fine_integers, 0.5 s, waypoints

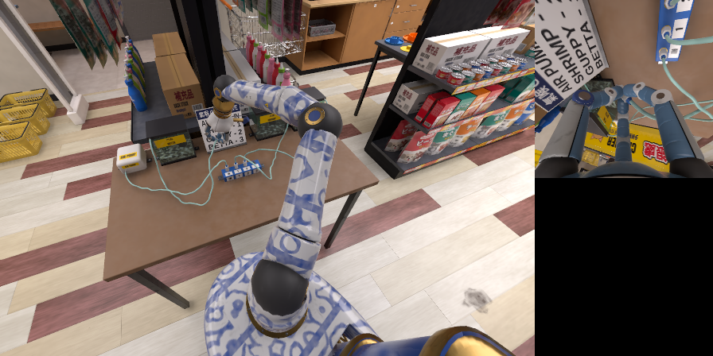R 610 -225 967, 36 6 -93, -47 87 -12, 7, tips 0 -9 144, 9 2 144, -14 7 146. Camera -5 97 1518, 46 -45 -77, -70 -72 0
61009,-22537,96674,-7123,26778,-424,675,0,-911,14412,934,177,14423,-1407,652,14604

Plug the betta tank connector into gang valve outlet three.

55220,-33499,94630,-1805,29242,4787,0,0,-345,14165,-1167,77,13323,678,-246,13309
